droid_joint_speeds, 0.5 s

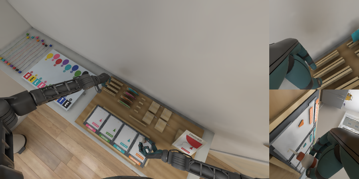R joints -9 58 -73 115 11 10 -91, 155 -61 91, 75 56 -35, -65 74 -20, 27, tips 15 25 125, 24 67 126, 6 68 125, -11 43 55. L joints 63 51 -100 90 48 -25 33, 547 223 116, -1 0 -100, -86 50 1, 12, tips 15 -27 124, 15 -66 125, 7 -44 74, -10 -40 66. Torso joints 676. Base. Head 3 69. Camera 216 2 874, 36 2 -93, 4 -100 0

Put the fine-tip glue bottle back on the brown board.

[-0.02, 0.01, 0.01, 0.00, 0.00, 0.02, 0.00, 0.87, 0.000, 0.000, 0.000, 0.000, 0.000, 0.000, 0.000, 0.000, 0.000, 0.000, 0.000, 0.000, 0.00, 0.00, 0.00, 0.00, 0.00, 0.00, 0.00, 0.87, 0.000, 0.000, 0.000, 0.000, 0.000, 0.000, 0.000, 0.000, 0.000, 0.000, 0.000, 0.000, 0.000, 0.000, 0.000, 0.000, 0.00, 0.00]
